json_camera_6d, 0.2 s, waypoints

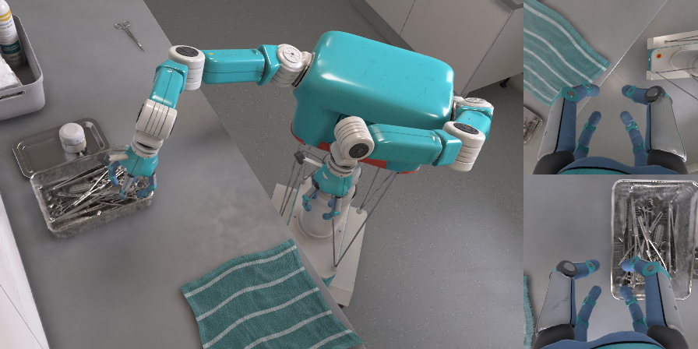R -311 29 1180, -44 67 60, 17 -60 78, 46, tips 0 -29 123, 29 0 123, 0 29 123, -29 0 123. L 137 70 1184, -24 67 70, -37 -73 57, 46, tips 0 30 123, 30 0 123, 0 -30 123, -30 0 123. Camera 2030, 13 -59 -80
{"right": {"position": [-0.311, 0.029, 1.180], "rotation": [-0.885, -0.442, -0.149, 0.167, -0.598, 0.784], "gripper": 0.046, "thumb": [0.000, -0.029, 0.123], "index": [0.029, 0.000, 0.123], "middle": [0.000, 0.029, 0.123], "ring": [-0.029, 0.000, 0.123]}, "left": {"position": [0.137, 0.070, 1.184], "rotation": [-0.896, 0.128, -0.424, -0.375, -0.730, 0.572], "gripper": 0.046, "thumb": [0.000, 0.030, 0.123], "index": [0.030, 0.000, 0.123], "middle": [0.000, -0.030, 0.123], "ring": [-0.030, 0.000, 0.123]}}

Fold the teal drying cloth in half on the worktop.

{"right": {"position": [-0.275, 0.064, 1.160], "rotation": [-0.867, -0.468, -0.171, 0.149, -0.571, 0.807], "gripper": 0.046, "thumb": [0.000, -0.029, 0.123], "index": [0.030, 0.000, 0.123], "middle": [0.000, 0.030, 0.123], "ring": [-0.029, 0.000, 0.123]}, "left": {"position": [0.126, 0.087, 1.191], "rotation": [-0.930, 0.010, -0.368, -0.257, -0.734, 0.629], "gripper": 0.046, "thumb": [0.000, 0.029, 0.123], "index": [0.030, 0.000, 0.123], "middle": [0.000, -0.030, 0.123], "ring": [-0.030, 0.000, 0.123]}}
